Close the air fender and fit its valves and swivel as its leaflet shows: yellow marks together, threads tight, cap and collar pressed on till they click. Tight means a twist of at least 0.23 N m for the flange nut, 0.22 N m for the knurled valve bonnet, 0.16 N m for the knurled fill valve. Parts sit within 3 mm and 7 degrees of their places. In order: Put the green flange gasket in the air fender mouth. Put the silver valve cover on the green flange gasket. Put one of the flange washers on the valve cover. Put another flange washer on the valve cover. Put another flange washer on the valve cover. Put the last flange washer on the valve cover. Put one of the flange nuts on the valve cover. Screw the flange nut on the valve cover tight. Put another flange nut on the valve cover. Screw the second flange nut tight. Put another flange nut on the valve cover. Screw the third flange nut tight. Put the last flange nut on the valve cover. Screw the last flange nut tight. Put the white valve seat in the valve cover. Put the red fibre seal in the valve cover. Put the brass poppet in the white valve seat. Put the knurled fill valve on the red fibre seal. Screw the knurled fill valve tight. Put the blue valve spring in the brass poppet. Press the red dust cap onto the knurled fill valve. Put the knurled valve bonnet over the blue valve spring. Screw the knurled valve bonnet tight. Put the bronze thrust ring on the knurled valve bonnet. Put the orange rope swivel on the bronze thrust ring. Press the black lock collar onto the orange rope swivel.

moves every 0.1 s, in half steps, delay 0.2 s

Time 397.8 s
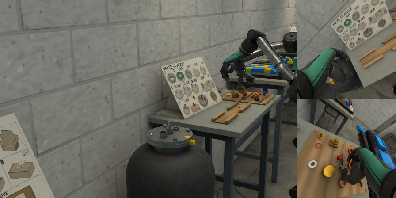C515 R642628780500600501579500561015t517526607i517568608m507543574r490540566l479539559e702555760 L595583652502600500582499443044t515483625i524424625m506423625r490460566l478461560e642578571

R500548500
R498538500
R500526500
R500512500
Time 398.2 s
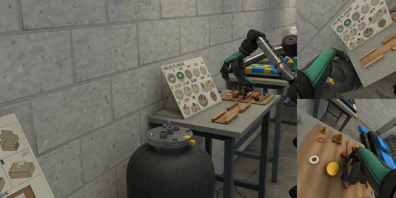C515 R642638780500600500577500563015t517526607i517568608m507543574r490540566l479539559e701560759 L595583652502600500582499443044t515483625i524424625m506423625r490460566l478461560e642578571

hold
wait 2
Rt500505500i500496501
hold
hold
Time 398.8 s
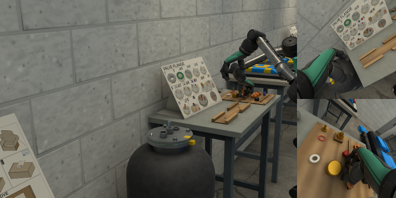C515 R641640780500600501577499563014t517526607i517568607m507543574r490540566l479539559e700562758 L595583652502600500582499443044t515483625i524424625m506423625r490460566l478461560e642578571

Ri500496501
Rt500501500i500496501
Rt500501500i500496501
Rt500502500i500495500
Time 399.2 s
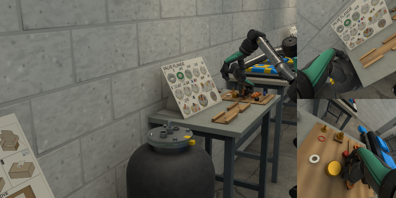C515 R642640780500600501577499563008t517531607i518564607m507543574r490540566l479539559e700562758 L595583652502600500582499443044t515483625i524424625m506423625r490460566l478461560e642578571

Rt501503500i501495500
Rt500500499i500499499
Rt501502498i501497498m500500499r500500499
Rt501504497i501495497m500500497r500500497l501501498
